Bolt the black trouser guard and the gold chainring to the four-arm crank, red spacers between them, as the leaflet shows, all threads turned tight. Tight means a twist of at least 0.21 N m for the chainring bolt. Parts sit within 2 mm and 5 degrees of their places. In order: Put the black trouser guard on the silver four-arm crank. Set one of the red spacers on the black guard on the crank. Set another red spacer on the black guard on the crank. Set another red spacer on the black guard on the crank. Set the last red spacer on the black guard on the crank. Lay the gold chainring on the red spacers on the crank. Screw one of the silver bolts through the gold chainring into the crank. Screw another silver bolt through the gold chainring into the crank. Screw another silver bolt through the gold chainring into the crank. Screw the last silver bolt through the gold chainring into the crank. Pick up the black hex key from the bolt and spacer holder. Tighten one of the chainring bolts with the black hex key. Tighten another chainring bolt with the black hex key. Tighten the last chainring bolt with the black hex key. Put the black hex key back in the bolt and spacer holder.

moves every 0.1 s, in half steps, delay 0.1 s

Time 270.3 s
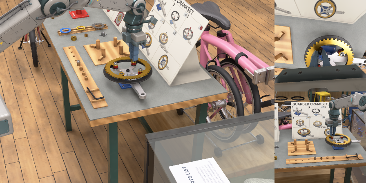C533 R500726660500600500555500416012e433643608

hold
R500506500
R500510500500508500500
R500510500500550500500
R500504500500596500500
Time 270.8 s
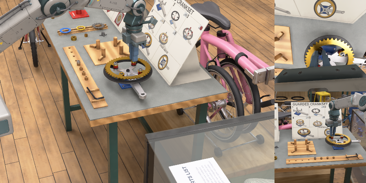C533 R499727660500600500550500413012e433643609

R500502500500620500500
R500502500500626500500
R500502500500626500500
R500502500500624500500
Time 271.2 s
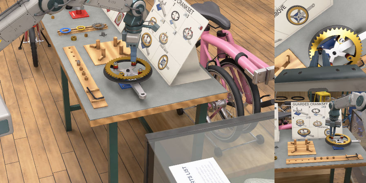C533 R499727660500600501468501405012e430641614

R502502499500624500500
R501502497500624500500
R501502497500624500500
R499502498498626501500
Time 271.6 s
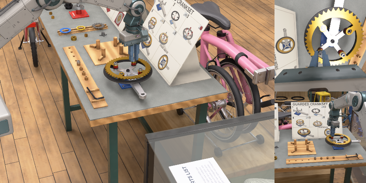C533 R500727661500600501406501465012e427640619

R499502498498626501500
R499502498500624500500
R499502498500624500500
R499502498500624500500
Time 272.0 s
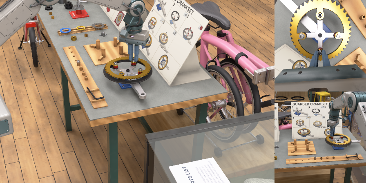C533 R500727660501600501415500552012e425639624

R499502498500624500500
R499500498500624500500
R499500498501624502500
R499500498501624502500
